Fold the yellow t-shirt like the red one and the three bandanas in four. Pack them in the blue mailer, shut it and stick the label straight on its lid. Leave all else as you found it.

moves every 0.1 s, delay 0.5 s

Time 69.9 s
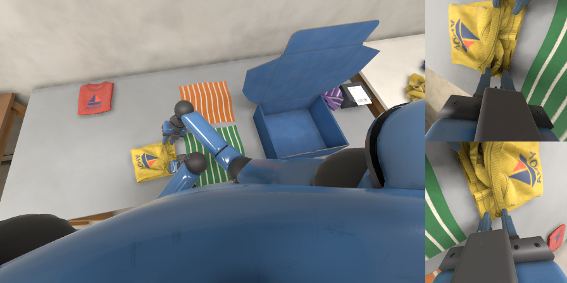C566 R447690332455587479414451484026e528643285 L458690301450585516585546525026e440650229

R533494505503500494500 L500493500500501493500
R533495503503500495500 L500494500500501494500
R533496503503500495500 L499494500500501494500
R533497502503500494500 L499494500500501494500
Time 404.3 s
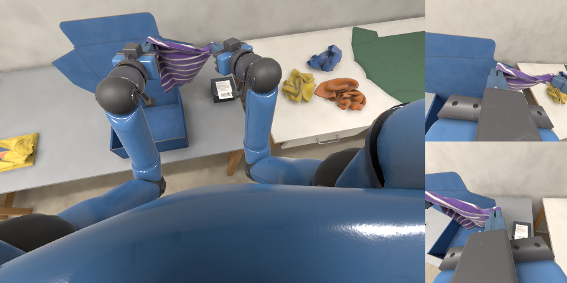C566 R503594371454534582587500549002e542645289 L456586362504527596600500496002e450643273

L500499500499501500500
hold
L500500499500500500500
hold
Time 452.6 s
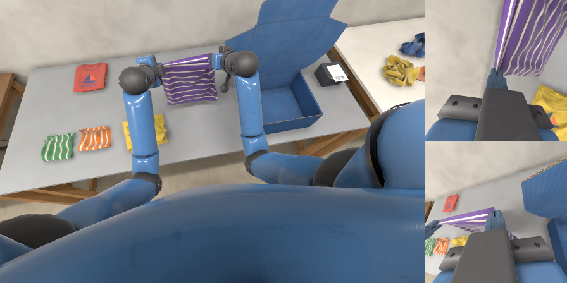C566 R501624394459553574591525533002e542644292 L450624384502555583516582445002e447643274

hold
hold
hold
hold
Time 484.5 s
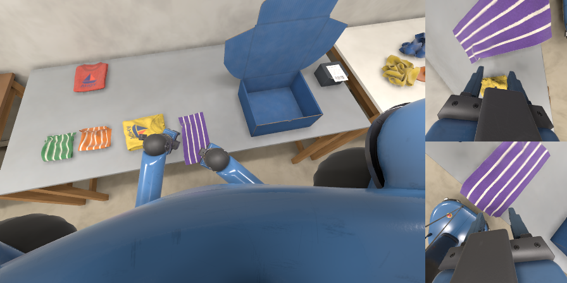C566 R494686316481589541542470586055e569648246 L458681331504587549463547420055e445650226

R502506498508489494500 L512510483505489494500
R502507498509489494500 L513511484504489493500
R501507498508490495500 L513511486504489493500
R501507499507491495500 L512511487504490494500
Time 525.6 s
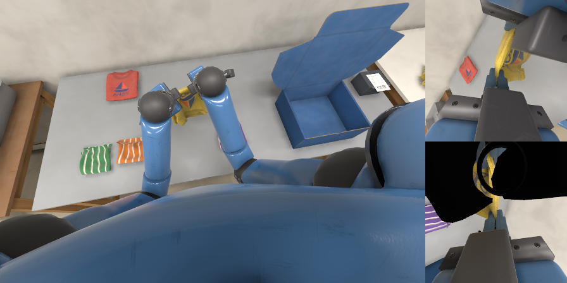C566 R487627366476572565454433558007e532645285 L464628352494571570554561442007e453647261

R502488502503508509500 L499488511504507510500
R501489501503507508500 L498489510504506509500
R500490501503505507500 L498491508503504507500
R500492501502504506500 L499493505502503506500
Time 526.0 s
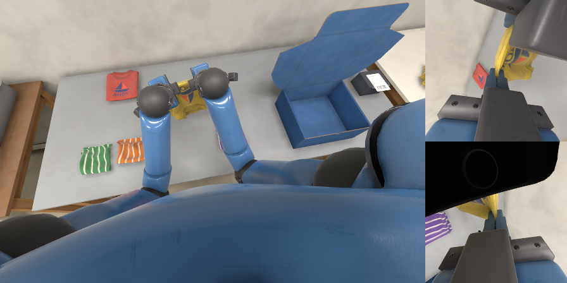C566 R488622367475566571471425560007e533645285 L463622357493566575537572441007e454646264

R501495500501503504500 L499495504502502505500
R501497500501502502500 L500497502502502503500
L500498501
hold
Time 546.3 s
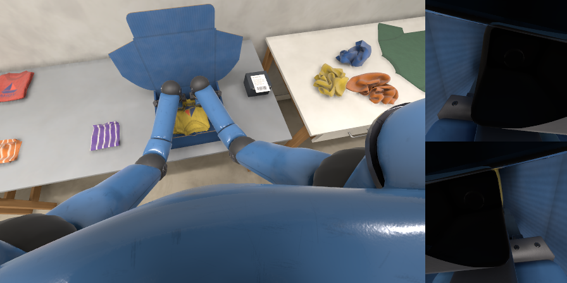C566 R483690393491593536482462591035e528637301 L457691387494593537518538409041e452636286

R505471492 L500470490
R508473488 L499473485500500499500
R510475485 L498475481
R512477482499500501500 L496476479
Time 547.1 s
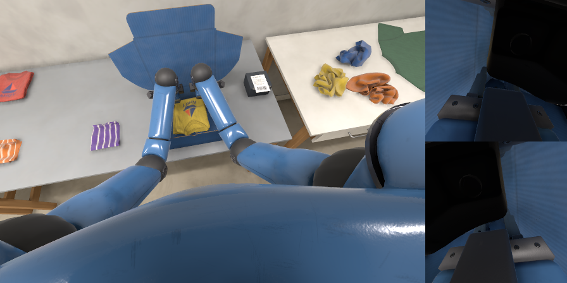C566 R485672390490592538483461590035e529638300 L457672385494592539519539410041e452637284

R517494485 L477497478498500500500
R517496487 L475498479
R517497488500500500500 L475498480499500501500
R516496489 L475498480499500501500
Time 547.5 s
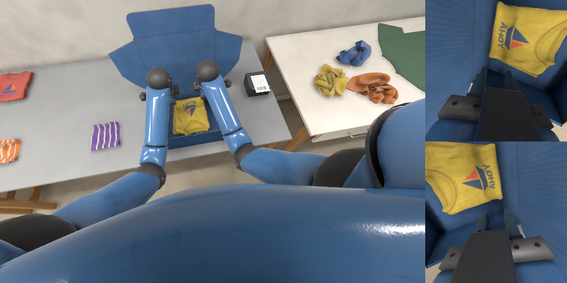C566 R492661381489592538483461590035e532641295 L454662374495592539519539410041e450641278

R516497489 L474498481
R516497489501500500500 L473499482498500501500
R516498489 L473499482
R516498489 L473499482
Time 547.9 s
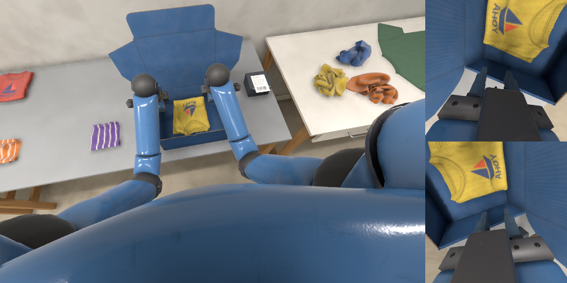C566 R500659374488592538483461590035e537644290 L445660364495593537519537409041e447644272

R516498489 L473499483499499500500
R515498489 L472499485
R515499490 L472500485498500501500
R514500489 L471502485497500501500
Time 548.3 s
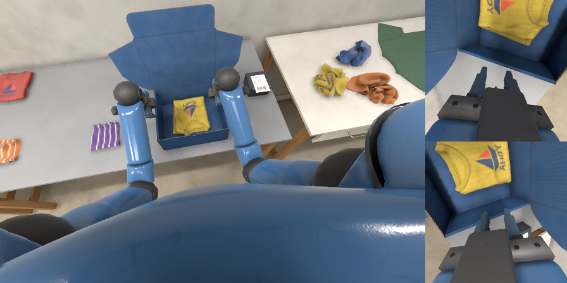C566 R507657369488591539483460590035e540646285 L433659355494593536518536409041e443646266

R514500489 L471503487497500500500
R514500490501500500500 L471505487497500499500
R513500490 L472507487
R512500490 L472510488497500500500
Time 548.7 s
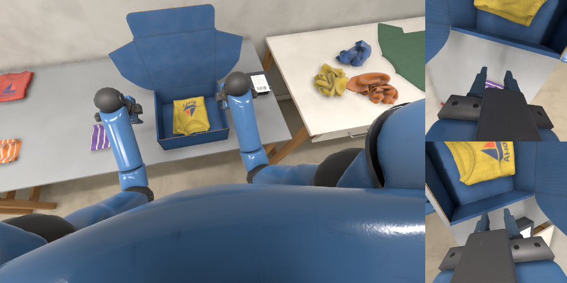C566 R514656365488591539483460590035e544648280 L421659348494594535519535408041e440647262

R512499491 L472511488497500500500
R512500491 L472512488497500500500
R512500491 L473514488497500500500
R511500491 L474514489497500500500
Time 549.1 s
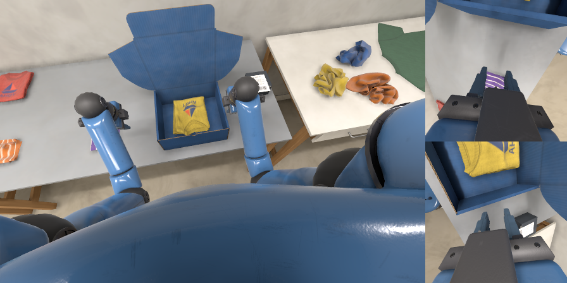C566 R520656360488591539483459590035e547649275 L408660342494595530519531407041e437647261

R510500491501500500500 L474515490497499500500
R509500491 L475516490496499499500
R509500491 L476518491496500499500
R509500491 L476519492496500500500
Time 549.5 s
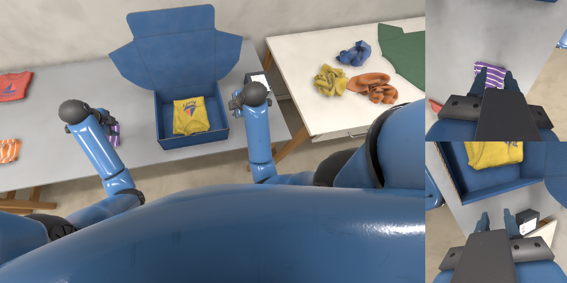C566 R525656356488591540483459589035e549650270 L396665336495596527519527406041e433647260

R508500491501500500500 L478520492496500500500
R506500492 L480520493497500500500
R505500493 L484518495497500500500
R504499495501500500500 L489516497497500500500
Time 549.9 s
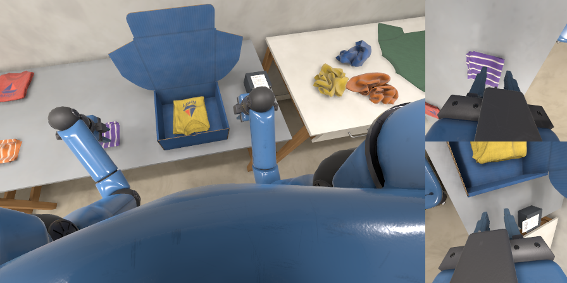C566 R530656352488591540483458589035e550651265 L384672332496598521520522404041e430647260

L494513498497500500500
R501500499 L498508499
L499504500
L500502500
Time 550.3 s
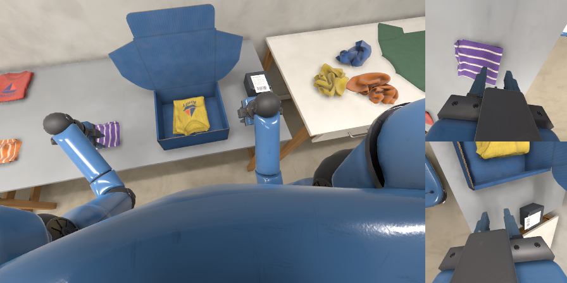C566 R533656348488590541483457589035e552651260 L375681328497599516519516403041e426646260

hold
hold
L500501500
L500504501
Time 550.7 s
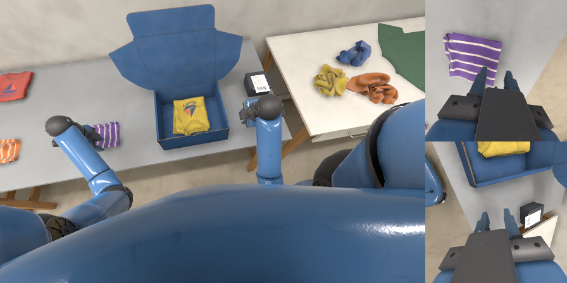C566 R534656347488590542483456588035e552651259 L371687327497599512519512403041e425645261

L500509502
L500512504
L500513504
L500512504
L500509503
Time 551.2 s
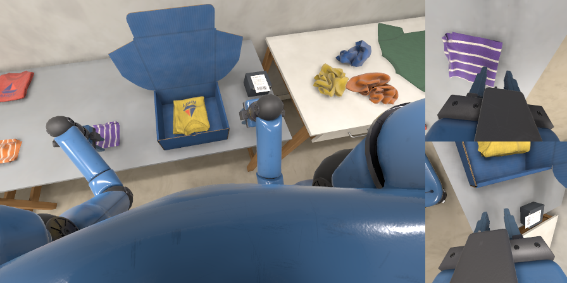C566 R535656347488590542483456588035e552651258 L371688327497599512520513403041e425645261

L500505502
L500502500
hold
hold
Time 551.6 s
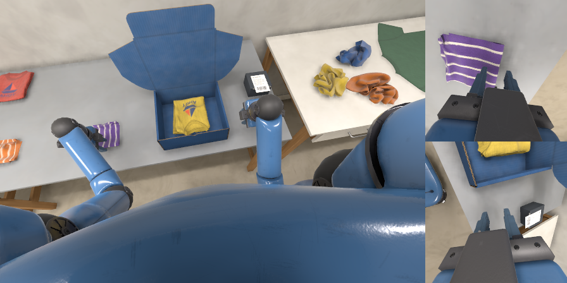C566 R535656347488590542483456588035e552651258 L371693329497599512520513403041e425645262

hold
L500500500
L500501500
L500502500
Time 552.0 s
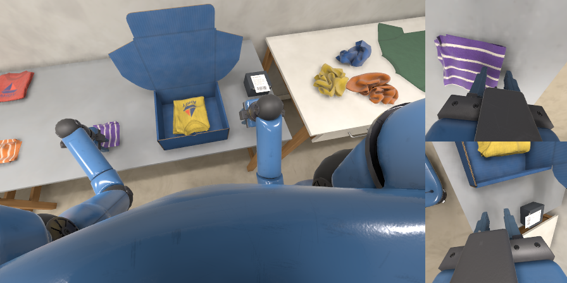C566 R535656347488590542483456588035e552651258 L371695330497599512520513403041e425645262

L500502500
L500502500
L500502501
L500503501
L500503500
hold
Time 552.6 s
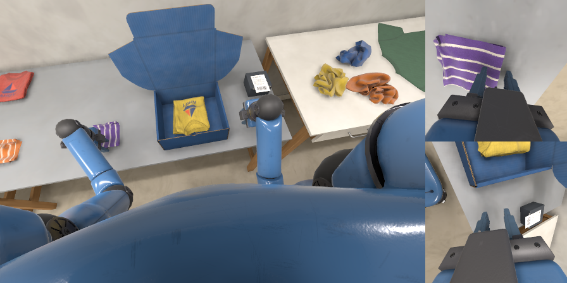C566 R535656347488590542483456588035e552651258 L371696330497599512520513403041e425645262

hold
hold
L500500500500500499497
hold
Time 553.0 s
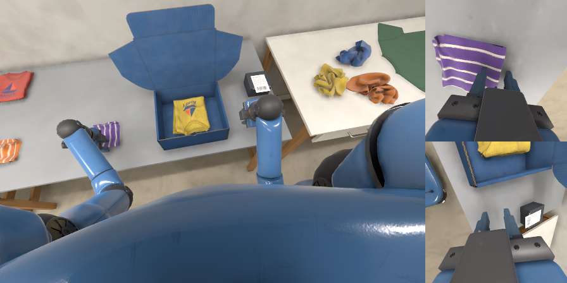C566 R535656347488590542483456588035e552651258 L371697330497599512520513403041e425645262

hold
hold
L500500500500500500497
hold
L500499500500500500497
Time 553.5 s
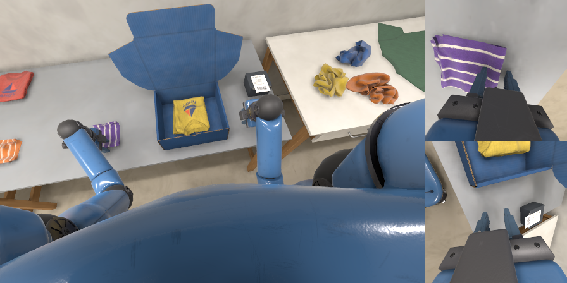C566 R535656347488590542483456588035e552651258 L371698330497599512520512403041e424645262

hold
L500500500500500500497
hold
L500500500500500500497
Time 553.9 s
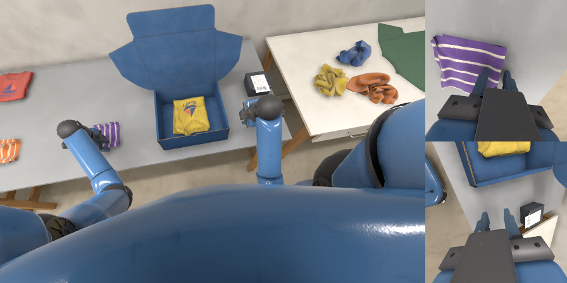C566 R535656347488590542483456588035e552651258 L371698330498599512520512403035e424645262

hold
L500499500500500500497
hold
L500500500500500500497
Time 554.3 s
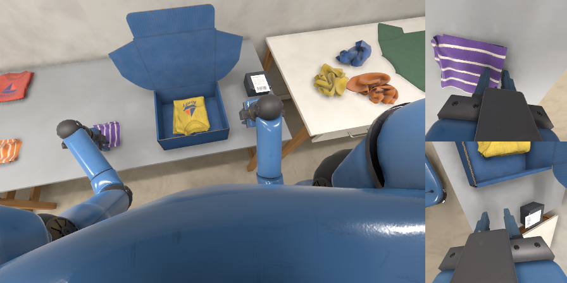C566 R535656347488590542483456588035e552651258 L371698330498599512520512403029e424645262

L501502500
L500503500500500500497
L500503500
L500503500500500500497
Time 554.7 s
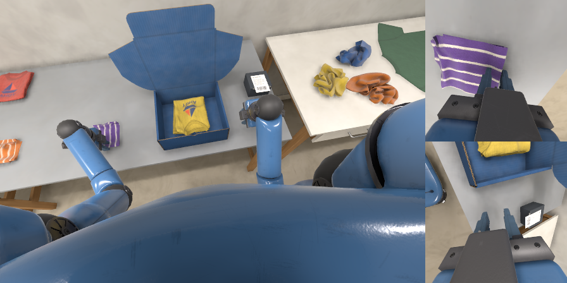C566 R535656347488590542483456588035e552651258 L371698330498599512520512403023e424644262

hold
L500503500500500500497
hold
L500502499499500500497
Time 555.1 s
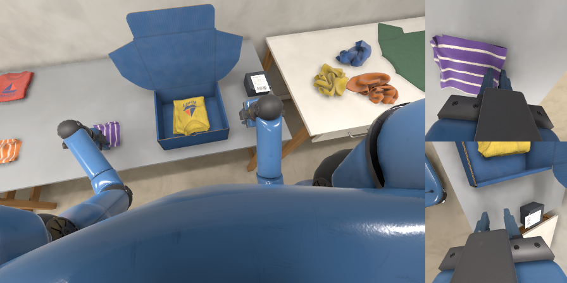C566 R535656347488590542483456588035e552651258 L371698330498599512520512403017e424644262

L500503499
hold
hold
hold
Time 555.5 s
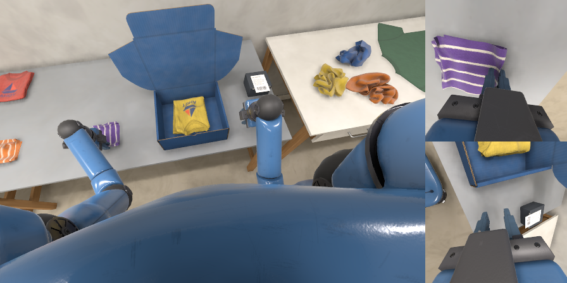C566 R534656347488590542483456588035e552651259 L371698330497599512520513403012e424645263

hold
hold
L500502499
hold
L500503499
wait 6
L500501500500500500497
L500498500
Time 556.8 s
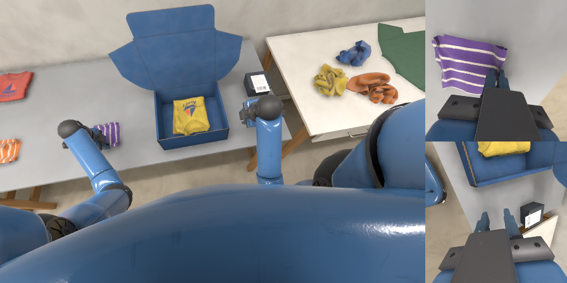C566 R534656347488590542483456588035e552651259 L371698330497599512520512403009e424644263

L500493500
L500487501501500500497
R500500500 L500480503503500501500
L500476504505500501500
L501472506505500501500
L502471507505500501500
L503470508504500501504
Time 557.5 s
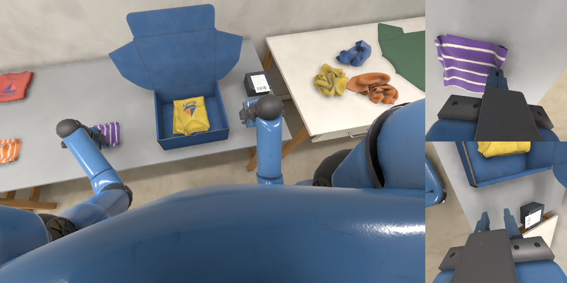C566 R535656347488590542483456588035e552651258 L371697330497599512520513403005e424644262

L503470508504500501500
L503470508504500501500
L504471508505500500500
L505471509505500501500
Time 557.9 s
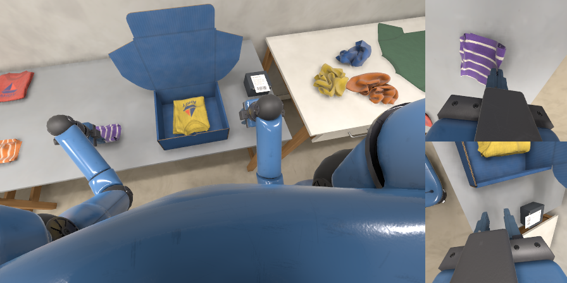C566 R534656347488590542483456588035e552651259 L371685332496598519520520404003e425645262

L507471509505500501500
L509472509505500501500
L510473510506500501500
L511473511506500501500
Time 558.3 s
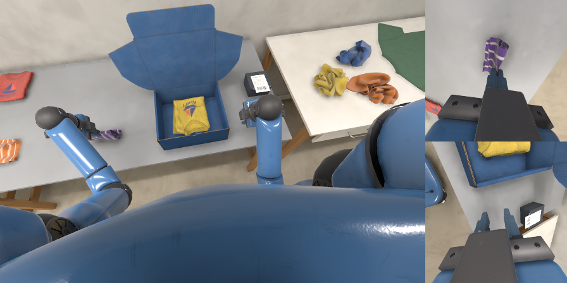C566 R534656347488590542483456588035e552651258 L373672336494596526519526405003e424644263

L512473511505500501500
L514474511506500501500
L515475511506500501500
L517477512505500501500
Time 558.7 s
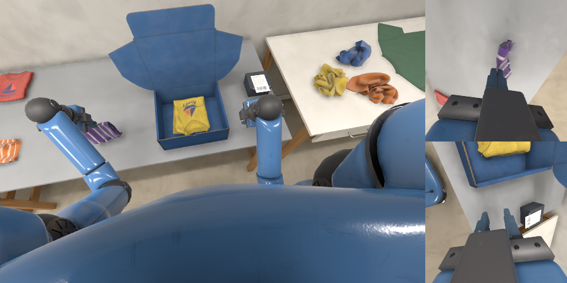C566 R534656347488590542483456588035e552651258 L376659340492594533519534408003e423643265

L518479512505500501500
L518481511504500501500
L518484510503501500500
L516489508503501500500
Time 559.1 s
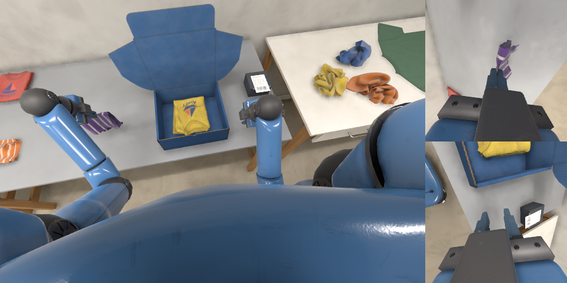C566 R534656347488590542483456588035e552651258 L382648345491591542518543411003e424642268

L513493506503500500500
L509496504
L506498503501500500500
hold
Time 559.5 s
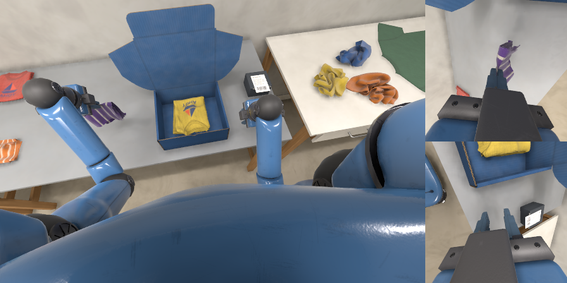C566 R534656347488590542483456588035e552651258 L389639350489587547518548414003e425642271

L501500500
hold
hold
hold
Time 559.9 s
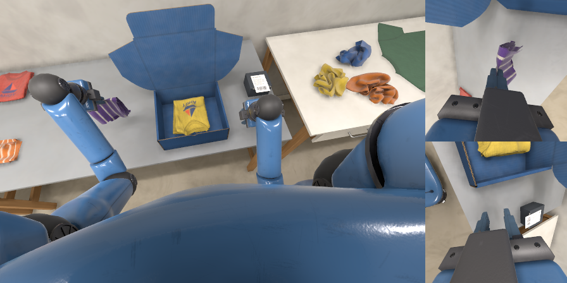C566 R534656347488590542483456588035e552651258 L395636352490586550517551416003e427641273

hold
hold
hold
hold
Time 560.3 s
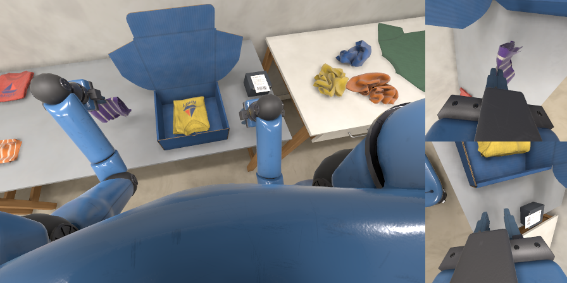C566 R534656347488590542483456588035e552651258 L395636353490586550517551416003e428642273

L501499500
L503498501
L507497503501500501500
L510496505
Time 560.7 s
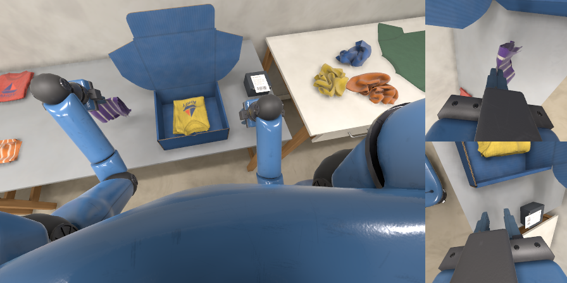C566 R534656347488590542483456588035e552651258 L395636353490586550517551416003e428642273

L514495506501500500500
L518495508
L521495509501500500500
L522496509502500500500
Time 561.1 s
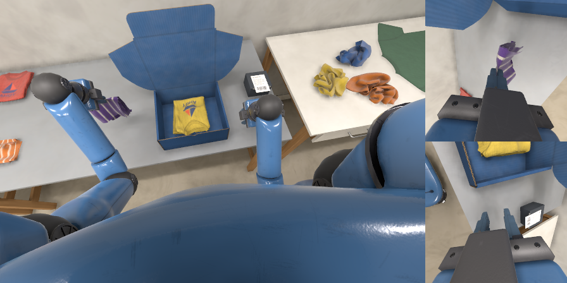C566 R535656347488590542483456588035e552651258 L396635353489586550517551416003e428641273

L522497509
L523499509501500500500
L523499510
L523500510501500500500
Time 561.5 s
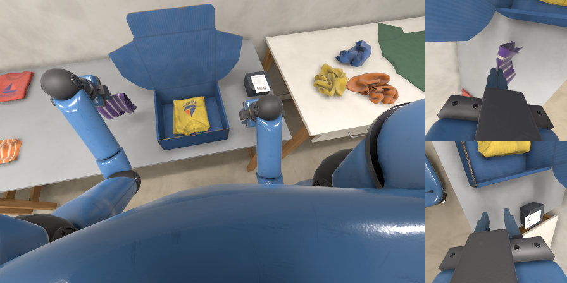C566 R534656347488590542483456588035e552651258 L403634356489585551517553417003e430641274

L523500510
L523500509501501500500
L523499509
L523499508501500501500
